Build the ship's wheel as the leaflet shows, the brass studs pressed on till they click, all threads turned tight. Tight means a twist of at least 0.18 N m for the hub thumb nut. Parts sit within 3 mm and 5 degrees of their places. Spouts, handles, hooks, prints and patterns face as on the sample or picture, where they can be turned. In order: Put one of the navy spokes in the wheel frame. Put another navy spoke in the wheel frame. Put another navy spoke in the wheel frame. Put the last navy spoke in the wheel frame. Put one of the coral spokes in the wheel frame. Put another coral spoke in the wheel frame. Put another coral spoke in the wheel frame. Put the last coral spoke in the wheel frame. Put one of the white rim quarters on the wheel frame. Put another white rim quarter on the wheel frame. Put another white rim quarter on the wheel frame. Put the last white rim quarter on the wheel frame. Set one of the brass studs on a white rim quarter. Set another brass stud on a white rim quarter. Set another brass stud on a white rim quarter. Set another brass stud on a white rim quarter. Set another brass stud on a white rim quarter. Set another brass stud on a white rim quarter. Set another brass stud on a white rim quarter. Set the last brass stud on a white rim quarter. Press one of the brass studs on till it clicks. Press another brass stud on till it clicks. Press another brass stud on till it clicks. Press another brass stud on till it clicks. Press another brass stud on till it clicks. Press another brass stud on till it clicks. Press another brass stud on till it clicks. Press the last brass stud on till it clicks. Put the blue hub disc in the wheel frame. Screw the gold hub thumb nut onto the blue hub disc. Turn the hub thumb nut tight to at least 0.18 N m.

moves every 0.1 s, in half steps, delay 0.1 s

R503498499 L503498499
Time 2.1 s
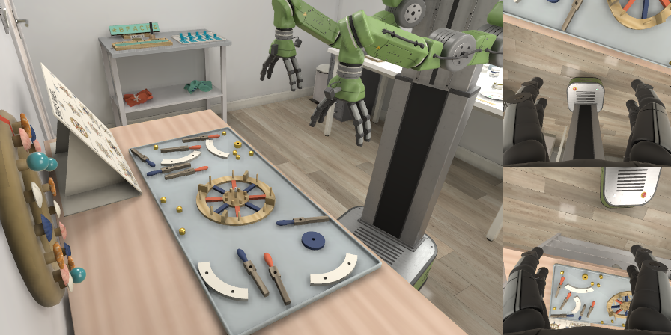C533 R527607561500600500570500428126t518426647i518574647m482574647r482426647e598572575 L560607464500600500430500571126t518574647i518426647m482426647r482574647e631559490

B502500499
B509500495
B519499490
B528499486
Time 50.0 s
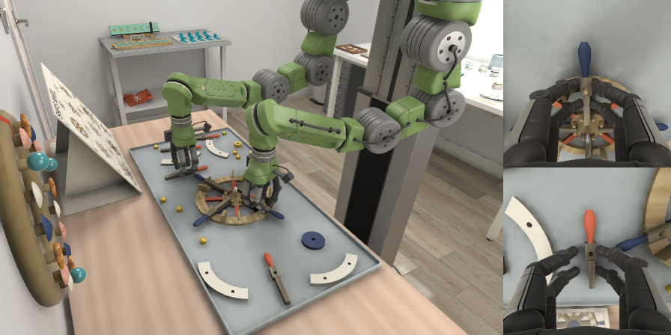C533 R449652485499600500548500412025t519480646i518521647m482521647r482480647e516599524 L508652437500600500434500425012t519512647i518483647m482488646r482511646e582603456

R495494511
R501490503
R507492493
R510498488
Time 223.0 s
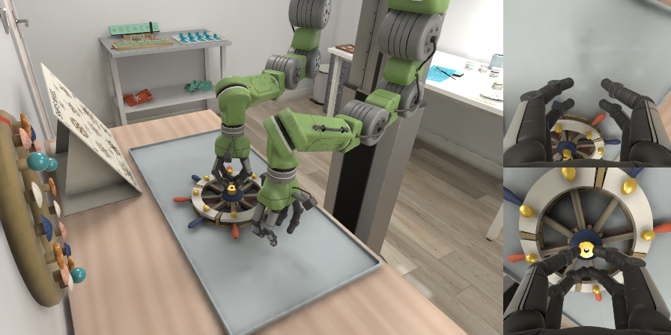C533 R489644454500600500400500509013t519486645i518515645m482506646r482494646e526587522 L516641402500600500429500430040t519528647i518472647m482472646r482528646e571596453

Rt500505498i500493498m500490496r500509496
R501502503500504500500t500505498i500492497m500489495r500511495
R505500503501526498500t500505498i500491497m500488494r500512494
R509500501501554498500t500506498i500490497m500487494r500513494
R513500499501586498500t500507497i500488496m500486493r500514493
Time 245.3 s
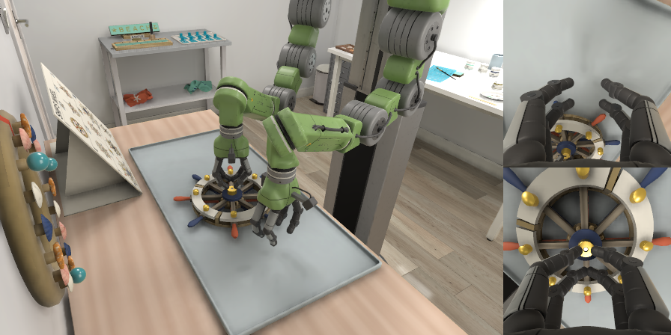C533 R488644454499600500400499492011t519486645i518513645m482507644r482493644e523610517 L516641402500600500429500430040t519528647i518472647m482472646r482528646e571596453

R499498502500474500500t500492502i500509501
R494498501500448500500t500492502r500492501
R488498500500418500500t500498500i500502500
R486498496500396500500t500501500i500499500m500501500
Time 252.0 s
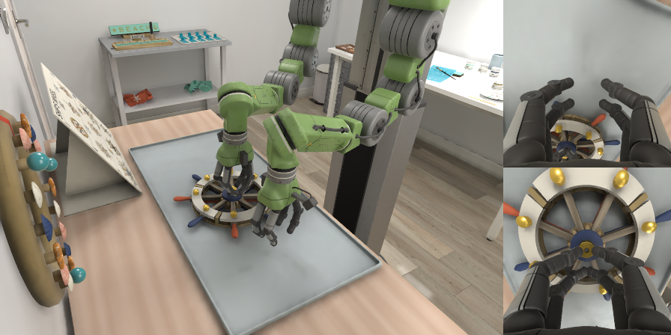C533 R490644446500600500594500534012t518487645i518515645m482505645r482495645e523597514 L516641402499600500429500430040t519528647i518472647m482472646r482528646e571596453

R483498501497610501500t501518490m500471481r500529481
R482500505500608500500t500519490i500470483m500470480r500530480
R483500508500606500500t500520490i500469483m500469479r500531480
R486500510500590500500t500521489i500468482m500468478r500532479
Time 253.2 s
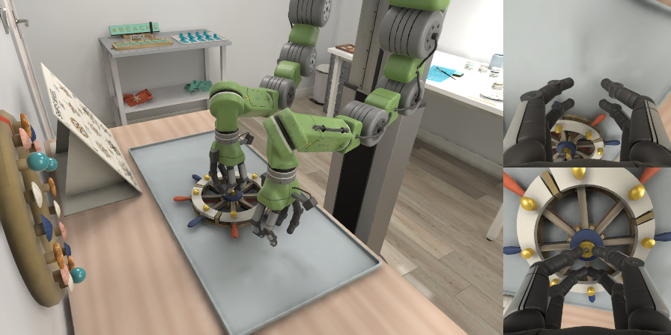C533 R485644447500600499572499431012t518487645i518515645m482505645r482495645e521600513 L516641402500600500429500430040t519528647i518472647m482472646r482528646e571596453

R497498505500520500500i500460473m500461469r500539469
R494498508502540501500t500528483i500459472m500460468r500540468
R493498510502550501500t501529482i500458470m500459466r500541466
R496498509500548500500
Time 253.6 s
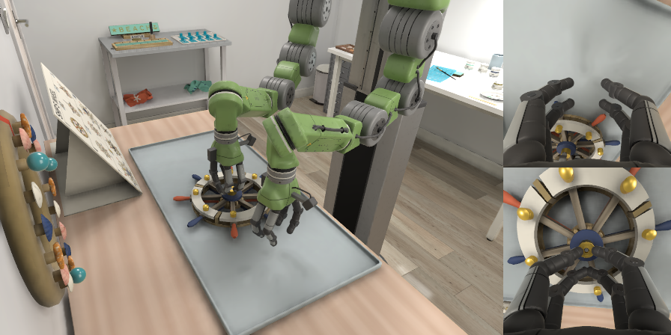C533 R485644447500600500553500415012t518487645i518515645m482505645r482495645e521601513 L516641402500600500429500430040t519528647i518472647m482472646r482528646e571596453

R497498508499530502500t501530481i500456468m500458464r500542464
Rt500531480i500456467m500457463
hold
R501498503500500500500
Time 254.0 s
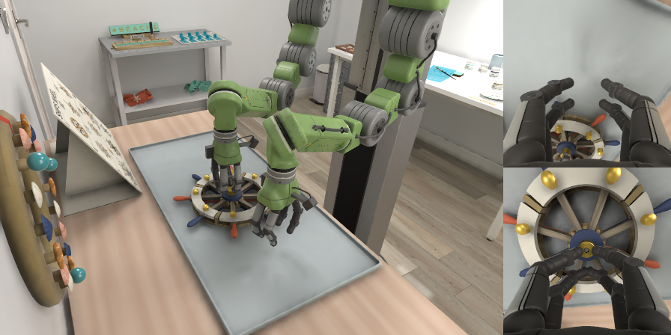C533 R484644448500600499541499409012t518487645i518515645m482504645r482495645e521602514 L516641402500600500429500430040t519528647i518472647m482472646r482528646e571596453

hold
hold
R498498506500520500500
R499498509500542500500
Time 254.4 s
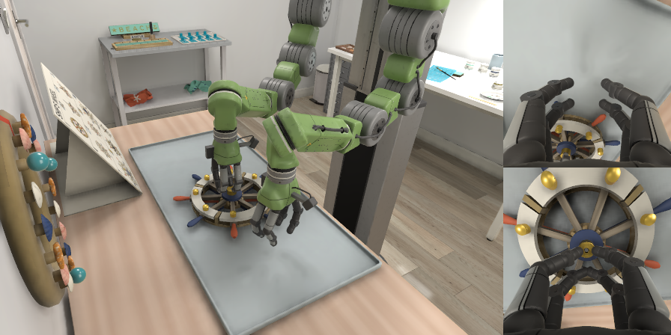C533 R484644448500600499536499407012t517487645i518515645m482504645r482495645e521602514 L516641402500600500429500430040t519528647i518472647m482472646r482528646e571596453

R498498511500552500500
R498498511500550500500
R499498509500532500500
hold
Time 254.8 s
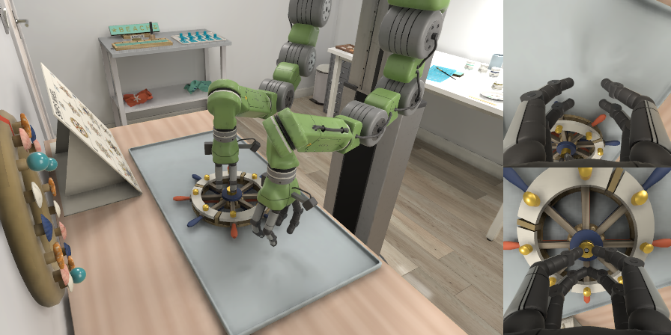C533 R484644449500600499505499400012t517487645i518515645m482504645r482495645e521604515 L516641402500600500429500430040t519528647i518472647m482472646r482528646e571596453

hold
R501502503
R501506503502500501500
R501506506502512501500
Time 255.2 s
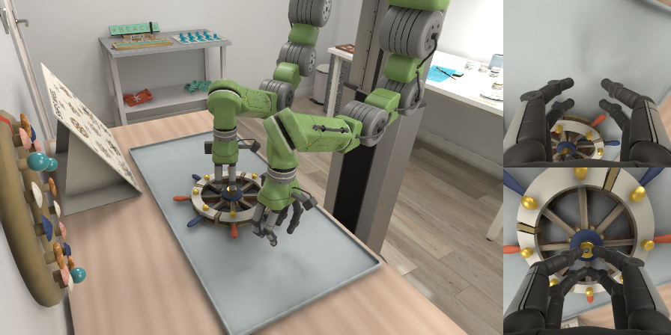C533 R484644449500600499504499400012t517487645i518515645m482504645r482495645e521604515 L516641402499600500429500430040t519528647i518472647m482472646r482528646e571596453

R500506507500524500500
R501506510500538500500
R502506511501550498500
R502506511501554498500
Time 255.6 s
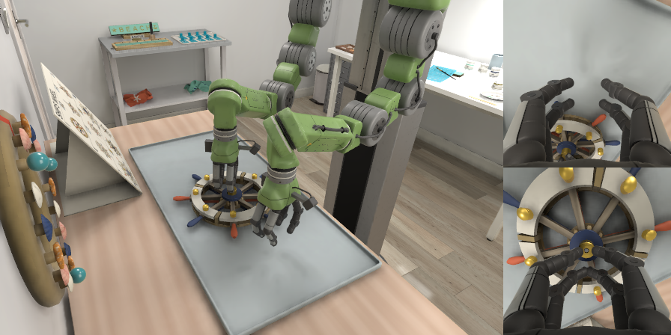C533 R484645451500600499478499403012t517487645i518515645m482504645r482495645e521605515 L516641402499600500429500430040t519528647i518472647m482472646r482528646e571596453

R504506512502554501500
R505506511502546501500
R503506509502534501500
R503506507500520500500
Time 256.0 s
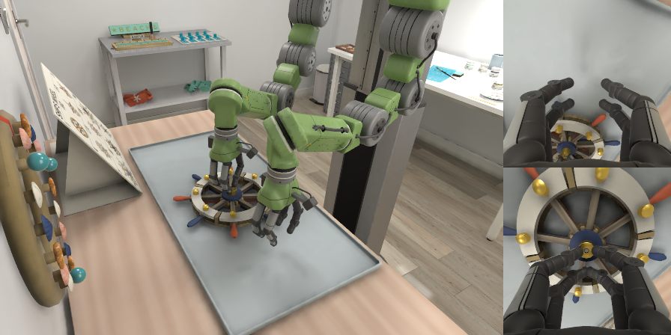C533 R485645452500600499448499415011t517487645i518515645m482504645r482495645e521606516 L516641402499600500429500430040t519528647i518472647m482472646r482528646e571596453

hold
hold
hold
R501504506503510499500
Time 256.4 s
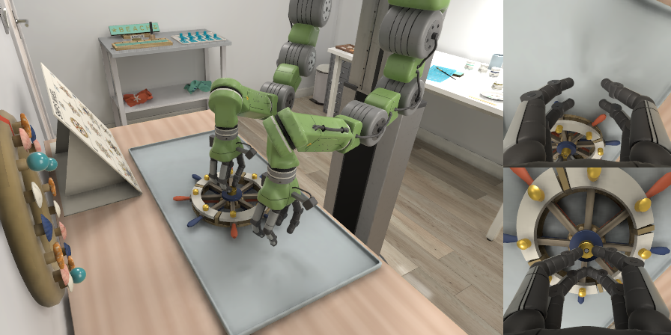C533 R485645452500600499444499417011t517487645i518515645m482504645r482495645e521606516 L516641402500600500429500430040t519528647i518472647m482472646r482528646e571596453

R503504507503520499500
R504504508502532501500
R505504511500540500500
R506504509500538500500
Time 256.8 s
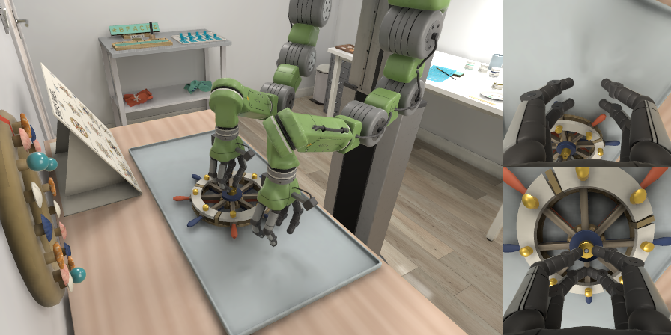C533 R485645453500600499428499430011t516487645i518515645m482504645r482495645e522607517 L516641402500600500429500430040t519528647i518472647m482472646r482528646e571596453

R504504508501528498500
R503502507503516499500
hold
hold
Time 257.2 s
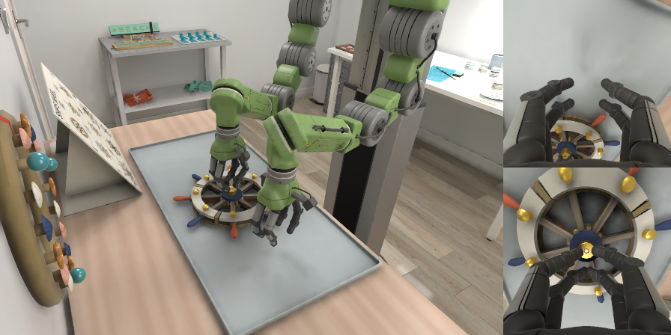C533 R486645453500600499420499440011t516487645i518514645m482504645r482495645e522608517 L516641401500600500429500430040t519528647i518472647m482472646r482528646e571596453

R503504507500510500500
R504504508500522500500
R506504509501534498500
R507504507503540499500
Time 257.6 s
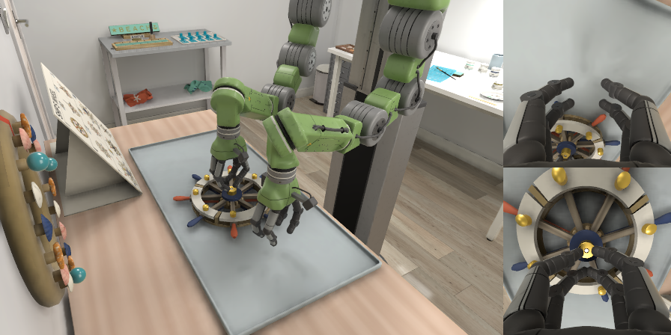C533 R486645453500600499412499452010t516488645i518514645m482504645r482495645e522608517 L516641402500600500429500430040t519528647i518472647m482472646r482528646e571596453

R507504507503536499500
R506504506501528498500
R504504505501518498500
hold
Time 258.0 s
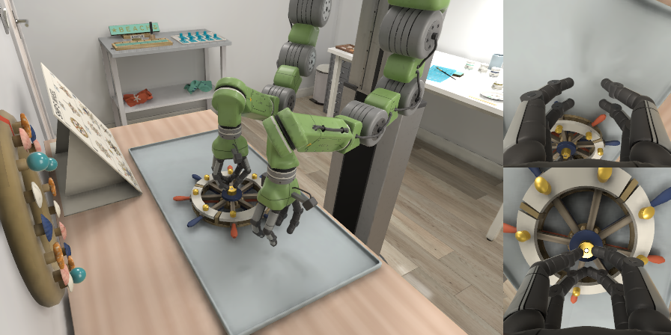C533 R487645454500600499404499471010t516488645i518514645m482504645r482495645e522609517 L516641402500600500429500430040t519528647i518472647m482472646r482528646e571596453

hold
R502502504t503529481i500457469m500458464
R504500505t503522488i500466479m500468477r500532477
R504498505t502506497i500487494m500493494r500507494
R502496504500496500500t501493502i500504501m500513501r500487501
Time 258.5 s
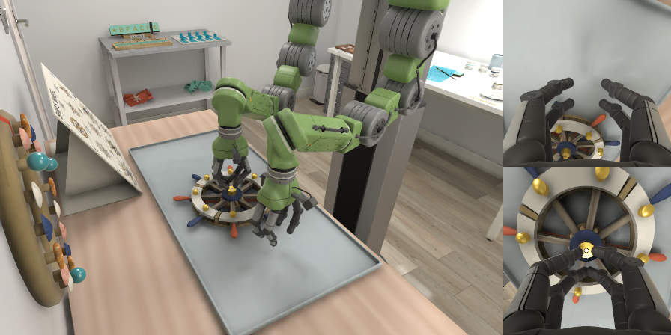C533 R487645454500600499404500471010t517488645i518514645m482505645r482495645e522609517 L516641402500600500429500430040t519528647i518472647m482472646r482528646e571596453

R498496503500478500500t501491502i500507501m500515501r500485501
R494498501500456500500t502490503i500508502r500486503
R491500499500430500500t501496501
R490500493500410500500i500502500m500503501r500497501
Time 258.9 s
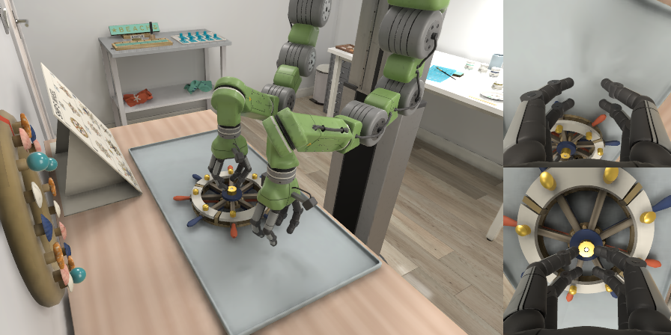C533 R486645454500600500413500451025t518479647i518520647m482518646r482481646e522608517 L516641402499600500429500430040t519528647i518472647m482472646r482528646e571596453

R489500491500402500500
R492500490500404500500i500499500
R496500492500418500500
R499500494499438502500
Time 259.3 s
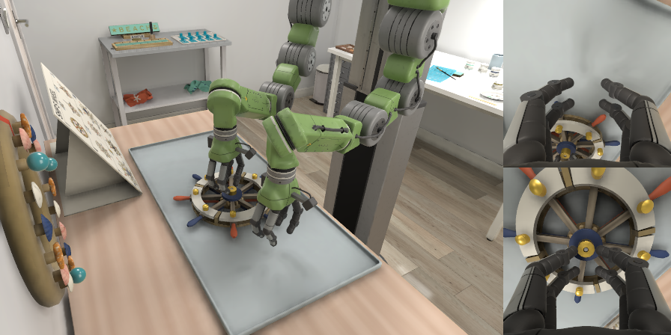C533 R484645451500600500463500407026t519479647i518521647m482520647r482480647e520605515 L516641402500600500429500430040t519528647i518472647m482472646r482528646e571596453

R499498497499466502500
R502498501500488500500
hold
hold
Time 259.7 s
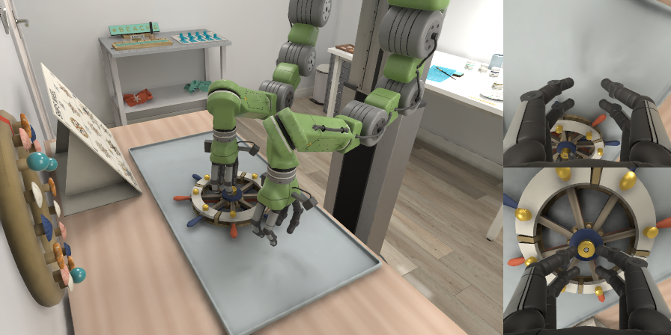C533 R484645450500600500484500401025t519479647i518520647m482520647r482480647e520604515 L516641402500600500429500430040t519528647i518472647m482472646r482528646e571596453

Rt500503500i500496500m500497500r500503500
Rt500506500i500494500m500495500r500505500
Rt500501500m500495500r500505500
Ri500499500m500494500r500506500
Rm500494500r500506500
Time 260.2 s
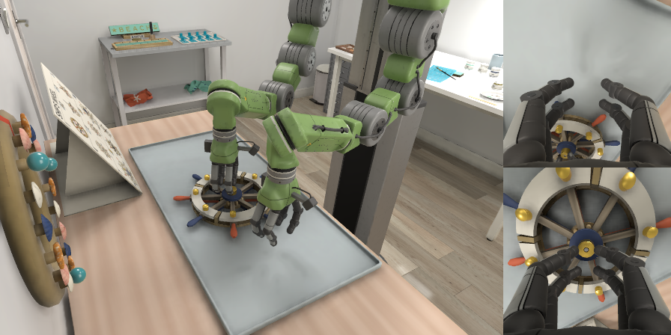C533 R484645450500600500484500401022t519480647i518518648m482516647r482484647e520604515 L516641402500600500429500430040t519528647i518472647m482472646r482528646e571596453

Rm500494500r500506500
R501500503i500499499m500494500r500506500
Rm500494499r500506499
Rm500494499r500506499
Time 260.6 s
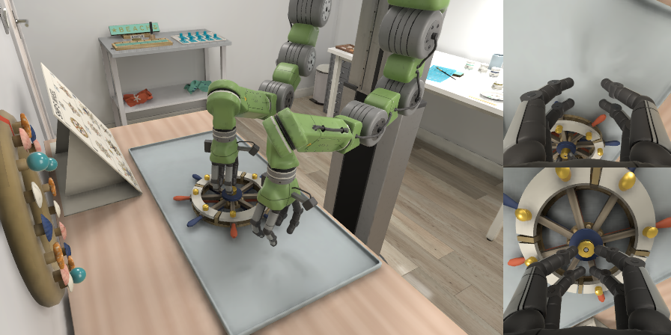C533 R484645450500600500484500401023t519480647i518518647m482509647r482491647e520604515 L516641402500600500429500430040t519528647i518472647m482472646r482528646e571596453

Rt500508497i500489496m500492496r500508496
hold
hold
R501500503i500492498m500493497r500507497
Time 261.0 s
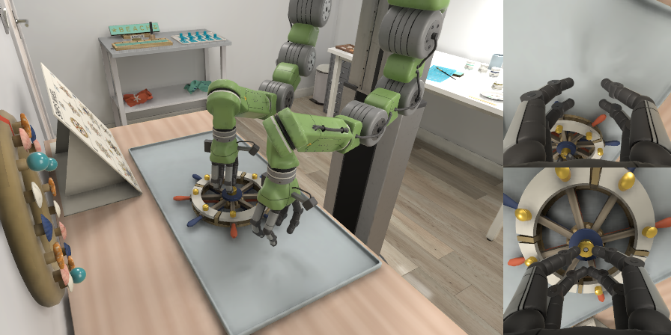C533 R484645450500600500484500401013t519485645i518514645m482506646r482494646e520604515 L516641402500600500429500430040t519528647i518472647m482472646r482528646e571596453

Rt500503499i500492497m500492496r500508496
Rt500505499i500490497m500490496r500510496
R501500506i500489496m500489495r500511495
Rt500506498i500488495m500488494r500512494
Rt500507497i500486494m500487493r500513493
Rt500508497i500485494m500486493r500514493
Rt500509496i500484493m500485492r500515492
R501500503t500510496i500482492m500483491r500517491
hold
Rt500511495i500480491m500481490r500519490
R501504503t500512494i500479490m500480489r500520489
R501506506500502500500t500513494i500478489m500479488r500521488
R501506506500512500500t500514494i500477489m500478488r500522488
R502506508502524501500t500515494i500475488m500477487r500523487
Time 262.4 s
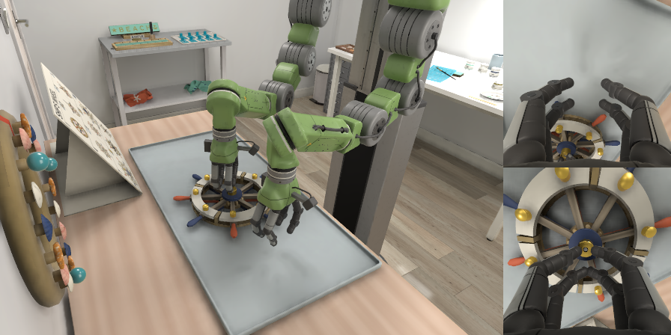C533 R484645450500600499482499402012t518486645i518514646m482505645r482495645e520604515 L516641402500600500429500430040t519528647i518472647m482472646r482528646e571596453

R502506511502540501500t500516493i500475487m500476486r500524486
R504506512500552500500t501517492i500473486m500475485r500525485
R504506512500556500500m500474484r500526484
R506506513500556500500t501518491i500472485m500473483r500527483
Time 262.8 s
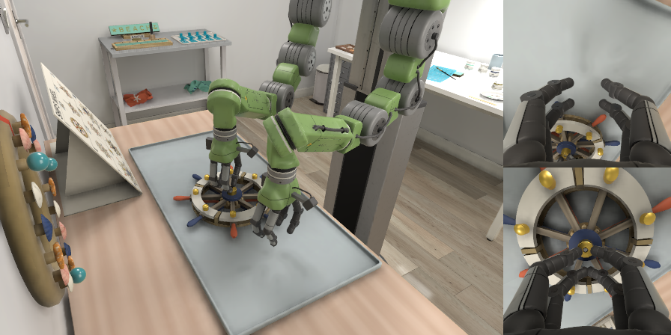C533 R484645451500600499454499411010t517486645i518512645m482505645r482495645e521606516 L516641402500600500429500430040t519528647i518472647m482472646r482528646e571596453

R505506511502548501500t501519491i500471484m500472482r500528482
R505506511502536501500t502520490i500470483m500471481r500529481
R504506508502522501500i500469482m500470480r500530480
Rt502521489i500468481m500469479r500531479
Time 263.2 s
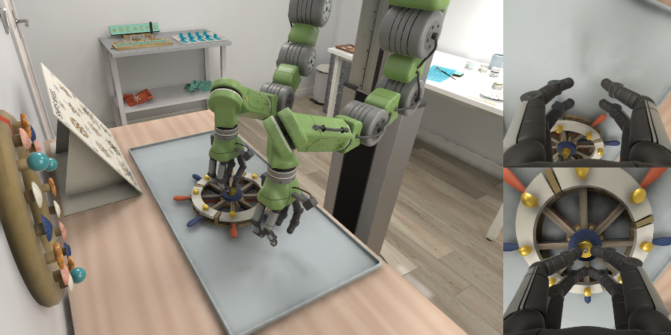C533 R485645452500600499431499428011t516486645i518513646m482505645r482495645e521607516 L516641402499600500429500430040t519528647i518472647m482472646r482528646e571596453

R501506506t502522489i500467480m500468478r500532478
Rt502523488i500466479m500467477r500533477
hold
R501504506t502514492i500476486m500479486r500521486
R501502506t501498499i500498497m500504498r500496498
R501500506t501485502i500515501m500522502r500477502
